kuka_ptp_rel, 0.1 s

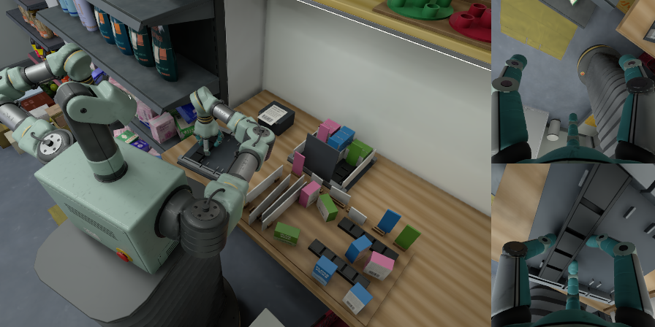R joints 76 -4 -84 74 -142 112 -47, 490 110 28, 1 1 -100, -4 -100 -1, 49, tips 0 -37 146, 27 15 146, -27 16 145. L joints 111 89 -88 136 -122 133 -47, 272 401 204, 0 0 -100, 68 -74 0, 142, tips 0 82 147, 71 -41 147, -71 -41 147. Torso joints 382. Base. Camera -200 -450 929, 57 32 -75, 50 -87 1

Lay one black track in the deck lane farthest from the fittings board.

R: PTP_REL {A1 -0.10, A2 0.18, A3 0.02, A4 0.20, A5 -0.09, A6 0.00, A7 0.00}
R: GRIP(33.9)
